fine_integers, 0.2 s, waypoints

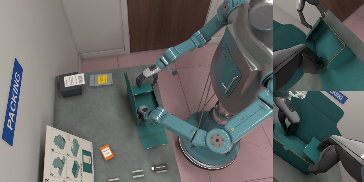R 490 -123 77, 22 15 -96, 97 9 24, 67, tips 16 5 124, 21 87 125, 3 87 124. L 547 66 28, 21 6 -98, -36 93 -2, 0, tips 16 -41 122, 18 -54 125, 4 -52 123. Base. Camera 647 650 1211, -7 -55 -84, -99 16 -2
49020,-12278,7743,20346,22763,4063,6737,1567,498,12364,2089,8747,12527,330,8723,12404,54745,6630,2785,-5309,28763,347,0,1626,-4145,12243,1777,-5358,12503,422,-5168,12299,0,0,0

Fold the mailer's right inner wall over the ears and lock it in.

49057,-11560,6636,19695,23449,1397,6365,1647,799,12462,2261,8572,12619,438,8713,12513,54480,7083,1174,-5300,28883,574,51,1773,-6188,11356,1943,-3804,11839,488,-4669,12067,2,17,3
